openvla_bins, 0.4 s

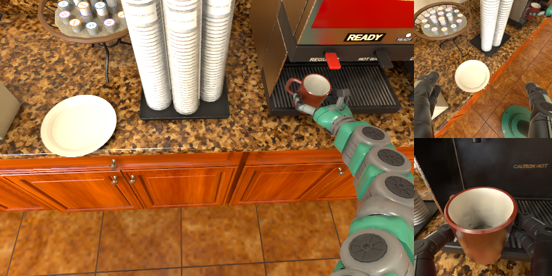R 301 -125 776, -20 -62 76, 98 -15 13, 70, tips 0 -44 146, 12 43 146, -12 42 146. L -449 -80 432, 46 -6 89, 70 64 -31, 126, tips 0 75 145, 12 -74 147, -12 -74 147. Camera 731, 4 -49 -87

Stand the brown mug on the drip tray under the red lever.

118 87 158 128 128 128 111 128 128 128 128 128 128 128 128 128 128 128 128 128 128 128 255 128 128 128 128 128 128 128 128 128
